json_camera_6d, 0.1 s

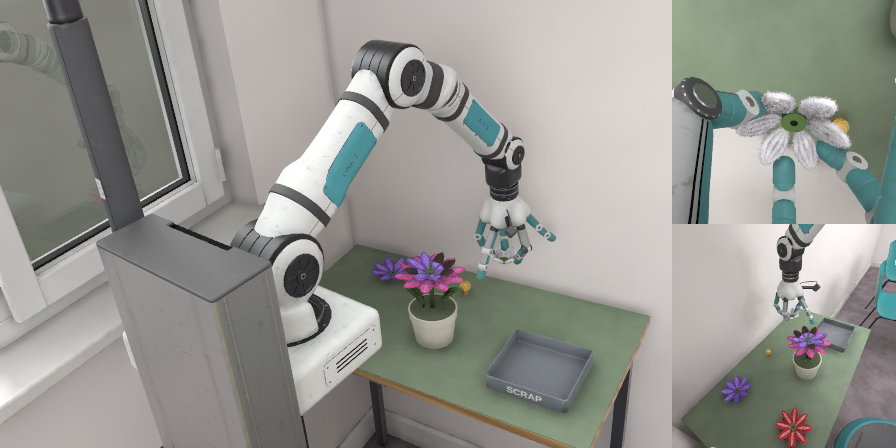R 381 63 1548, 16 84 51, -52 -37 77, 46, tips 0 -32 146, 105 -34 136, 20 27 146, -17 23 146, -104 -34 137. Base. Camera 1017, -12 -87 -48
{"arm": {"position": [0.381, 0.063, 1.548], "rotation": [-0.841, 0.389, -0.376, -0.517, -0.373, 0.771], "gripper": 0.046, "thumb": [0.000, -0.032, 0.146], "index": [0.105, -0.034, 0.136], "middle": [0.020, 0.027, 0.146], "ring": [-0.017, 0.023, 0.146], "little": [-0.104, -0.034, 0.137]}, "base": [0.000, 0.000, 0.000]}

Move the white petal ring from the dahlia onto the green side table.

{"arm": {"position": [0.393, 0.105, 1.572], "rotation": [-0.840, 0.395, -0.373, -0.517, -0.370, 0.772], "gripper": 0.043, "thumb": [0.000, -0.029, 0.146], "index": [0.105, -0.034, 0.135], "middle": [0.019, 0.024, 0.145], "ring": [-0.017, 0.023, 0.146], "little": [-0.108, -0.035, 0.133]}, "base": [0.000, 0.000, 0.000]}
